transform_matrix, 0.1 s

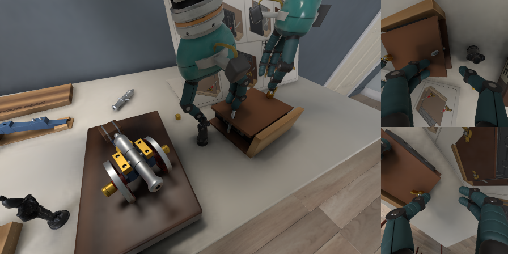R 548 -82 77, -1 1 -100, 100 5 -1, 55, tips 0 -36 145, 12 35 146, -12 36 146. L 420 28 52, 18 -25 -95, -57 76 -31, 56, tips 0 37 146, 12 -36 146, -12 -36 146. Base. Head 15 45. Camera 185 22 225, 68 18 -71, 26 -97 0
right matrix: -0.055 0.998 -0.006 0.548 0.998 0.055 0.006 -0.082 0.007 -0.005 -1.000 0.077; gripper: 0.055; thumb: 0.000 -0.036 0.145; index: 0.012 0.035 0.146; middle: -0.012 0.036 0.146
left matrix: -0.799 -0.573 0.182 0.420 -0.601 0.759 -0.249 0.028 0.004 -0.308 -0.951 0.052; gripper: 0.056; thumb: 0.000 0.037 0.146; index: 0.012 -0.036 0.146; middle: -0.012 -0.036 0.146
base: 0.000 0.000 0.000
head: 0.263 0.787

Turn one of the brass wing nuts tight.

right matrix: -0.057 0.998 -0.007 0.543 0.998 0.057 0.002 -0.096 0.003 -0.007 -1.000 0.076; gripper: 0.054; thumb: 0.000 -0.035 0.145; index: 0.012 0.036 0.146
left matrix: -0.797 -0.585 0.153 0.419 -0.604 0.768 -0.213 0.029 0.008 -0.262 -0.965 0.038; index: 0.012 -0.037 0.148; middle: -0.012 -0.037 0.148
head: 0.265 0.785
